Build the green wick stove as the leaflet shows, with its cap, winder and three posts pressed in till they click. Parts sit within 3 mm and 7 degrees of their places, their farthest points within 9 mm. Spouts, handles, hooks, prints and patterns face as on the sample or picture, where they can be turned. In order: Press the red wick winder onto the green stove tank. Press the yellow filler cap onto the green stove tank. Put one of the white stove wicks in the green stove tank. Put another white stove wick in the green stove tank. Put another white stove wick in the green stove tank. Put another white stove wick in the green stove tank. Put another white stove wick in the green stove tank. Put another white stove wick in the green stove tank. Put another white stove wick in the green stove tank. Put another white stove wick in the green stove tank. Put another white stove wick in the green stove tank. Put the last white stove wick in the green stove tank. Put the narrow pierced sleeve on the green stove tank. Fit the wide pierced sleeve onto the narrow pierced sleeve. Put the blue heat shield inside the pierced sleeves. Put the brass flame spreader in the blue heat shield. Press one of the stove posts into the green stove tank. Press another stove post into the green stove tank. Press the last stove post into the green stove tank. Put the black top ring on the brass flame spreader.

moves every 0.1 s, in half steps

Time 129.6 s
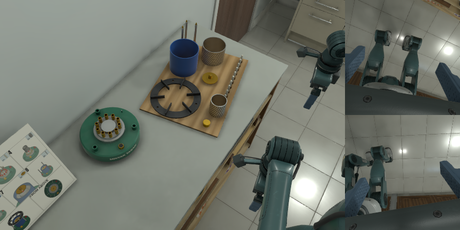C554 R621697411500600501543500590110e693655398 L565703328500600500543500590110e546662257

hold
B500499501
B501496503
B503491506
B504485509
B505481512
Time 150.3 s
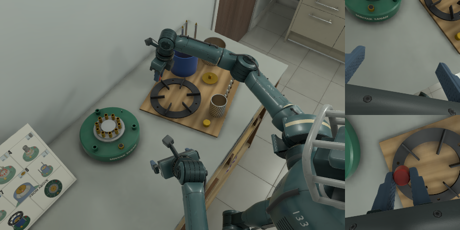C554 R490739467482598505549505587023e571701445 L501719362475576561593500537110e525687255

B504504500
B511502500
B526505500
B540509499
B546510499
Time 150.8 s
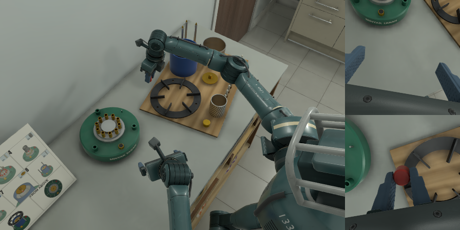C554 R478739465482598505549505587023e561701443 L489719360475576561593500537110e515687253

B542509499
B530506499
hold
hold
hold
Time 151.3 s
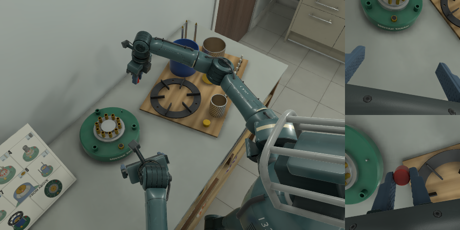C554 R468739464482598505549505587023e548701441 L479719359476576561593500537110e502688252

hold
hold
hold
hold
R496490496
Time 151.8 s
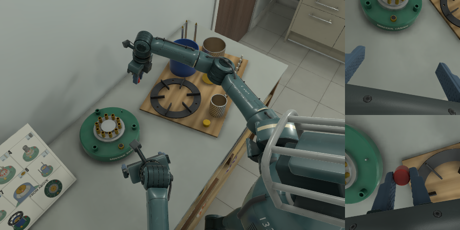C554 R468739464482598505549505587023e549701441 L479719359476576561593500537110e503687252

R489484489
R476500470501500499500
R461524454
R449548441504498499500
R443560435504498499500
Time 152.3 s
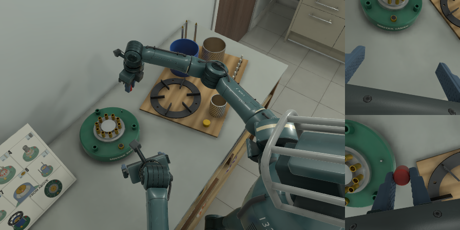C554 R459744453483598507548502587023e542702438 L479719359476576561593500537110e503687252

R444568437504498499500
R451568444503498497500
R470556465501500499500
R486540483
R497520497
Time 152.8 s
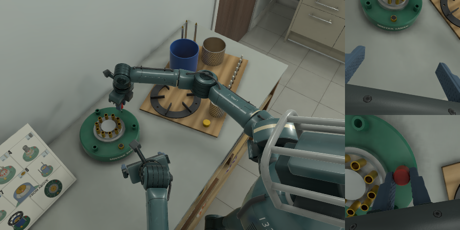C554 R450758443485598508548500588023e534708431 L479719359476576561593500537110e503687252

R499506499
hold
hold
R501514504501500501500
R503530506
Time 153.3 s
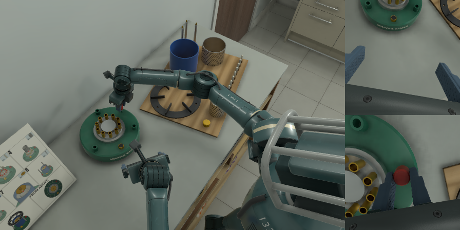C554 R450760443484598509548500588023e534709431 L479719359476576561593500537110e503687252

R501536504501500501500
R501530501
R501530501e501506501
R500532500e499508499
R500532500e499508499
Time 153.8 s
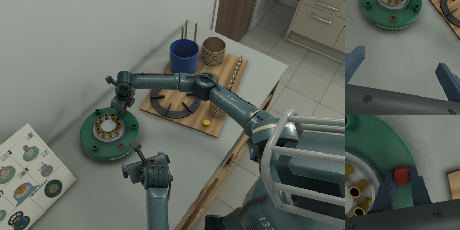C554 R451767444483598509548500588023e535712432 L480718358476576561593500537110e503687252

R500532500
R500534500
hold
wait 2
R500524500
R500516500
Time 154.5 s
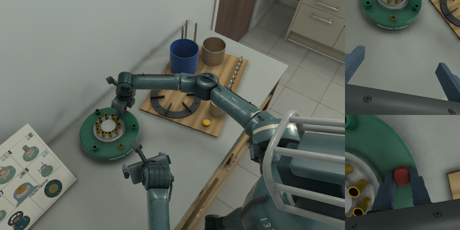C554 R451767444482598510548500588023e535712432 L480718358475575561593501537110e503687252

R500508500
R500500500499500496514
R500498500
R500494500
hold
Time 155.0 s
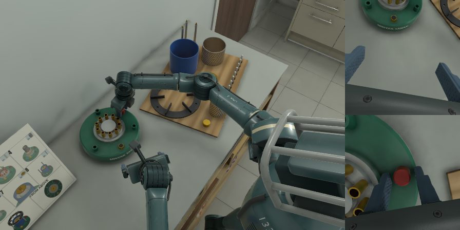C554 R451767444484598509548500588037e534711432 L479719359476576561593500537110e503687252

R500494500
R500484500
R501470499
R508456500
R520452500500498500509
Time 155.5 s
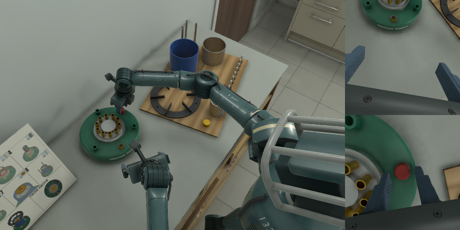C554 R451762444484598509548500588037e535709432 L479719359476576561593500537110e503687252

R547460495499490499500
R572472492499480496500
R593484494499470496500
R606494492499466493500
R614498489497466492500
